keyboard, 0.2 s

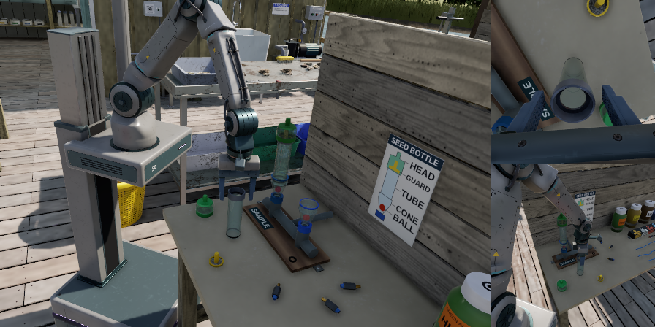R 20 556 877, 1 100 0, -99 1 -11, 72. Camera 701, 4 46 89, 100 -8 0

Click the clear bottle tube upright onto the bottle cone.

> f1 x30
